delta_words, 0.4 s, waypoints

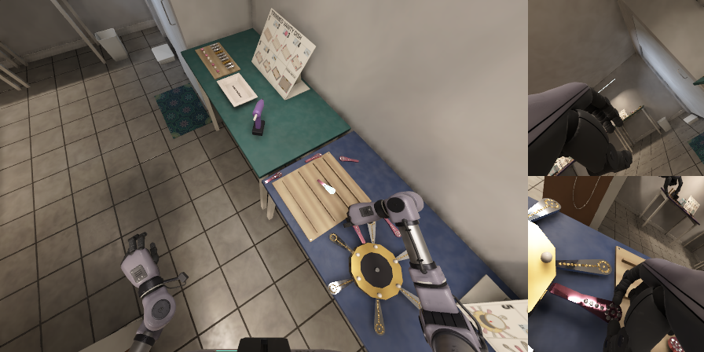R 370 753 125, 7 100 2, -99 7 -15, 11, tips 14 27 110, 22 61 109, 5 45 63, -12 43 56, -28 40 51. L -400 643 42, -44 64 63, 37 77 -53, 34, tips 15 -22 125, 23 -72 125, 5 -72 125, -11 -40 66, -27 -38 59. Base. Head 0 66. Camera 786, 0 91 41, 100 0 0

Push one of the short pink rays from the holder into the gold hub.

R left 1 down 22 tipaway 3 ccw 1 tipright 10 close 11t505520489i499487495m500500500r500500500l500500500 L right 0 open 1t500501500i500500500r500500500l500500499 B500500500
